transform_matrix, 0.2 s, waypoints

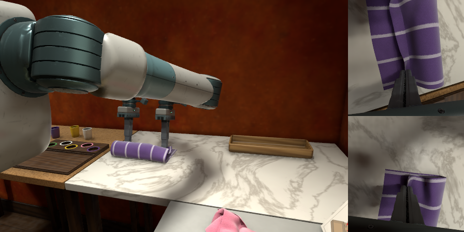R 655 -174 32, -26 -1 -97, -97 0 26, 2. L 652 8 36, -25 0 -97, -97 0 25, 2. Base. Camera -255 -530 422, 92 31 -25, 31 -95 -4
right matrix: -0.001 -0.967 -0.256 0.655 -1.000 0.002 -0.006 -0.174 0.006 0.256 -0.967 0.032; gripper: 0.002
left matrix: -0.004 -0.967 -0.253 0.652 -1.000 0.005 0.000 0.008 0.002 0.253 -0.967 0.036; gripper: 0.002
base: 0.000 0.000 0.000

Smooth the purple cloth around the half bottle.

right matrix: -0.001 -0.966 -0.260 0.629 -1.000 0.002 -0.005 -0.174 0.005 0.260 -0.966 0.019; gripper: 0.000
left matrix: -0.004 -0.967 -0.255 0.638 -1.000 0.004 0.000 0.008 0.001 0.255 -0.967 0.020; gripper: 0.000
